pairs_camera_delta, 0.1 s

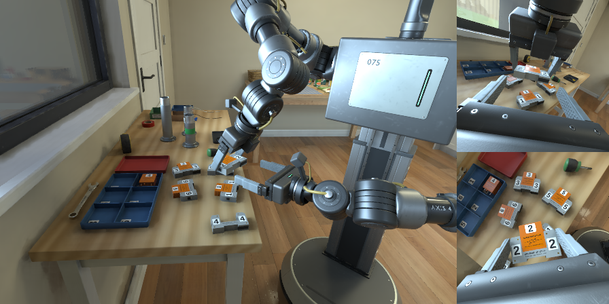R -2 21 707, -38 66 65, 65 -31 69, 89. L 64 52 663, -76 -25 61, 66 -31 69, 102. Camera 445, 3 -90 -43

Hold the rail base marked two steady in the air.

R: position x=+0 y=+0 z=+0 grip=-10 | L: position x=-17 y=-6 z=+11
